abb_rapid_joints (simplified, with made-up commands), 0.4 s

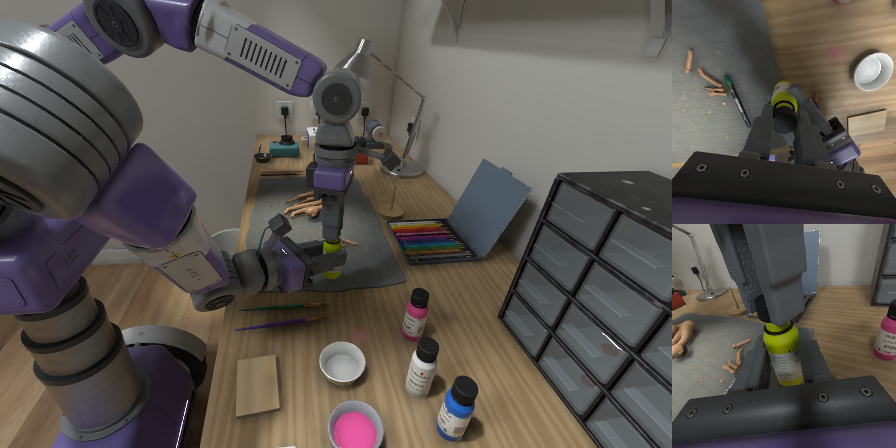R joints 26 68 13 114 -40 -64 151, 557 -78 106, 87 46 -17, 47 -88 0, 34. L joints -42 76 -42 55 25 66 173, 556 -77 162, 0 0 -100, -36 -93 0, 27. Torso joints 235. Camera 471 -567 464, 16 85 -51, 99 -16 4
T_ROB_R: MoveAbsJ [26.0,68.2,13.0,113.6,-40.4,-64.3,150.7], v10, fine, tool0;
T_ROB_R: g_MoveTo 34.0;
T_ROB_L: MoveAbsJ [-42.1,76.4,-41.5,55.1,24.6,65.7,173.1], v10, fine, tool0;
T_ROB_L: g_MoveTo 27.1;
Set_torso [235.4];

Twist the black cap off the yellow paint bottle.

T_ROB_R: MoveAbsJ [26.6,68.0,12.8,113.8,-40.7,-64.7,150.7], v20, fine, tool0;
T_ROB_R: g_MoveTo 1.2;
T_ROB_L: MoveAbsJ [-43.3,75.3,-43.9,54.4,26.1,68.3,172.5], v60, fine, tool0;
T_ROB_L: g_MoveTo 0.2;
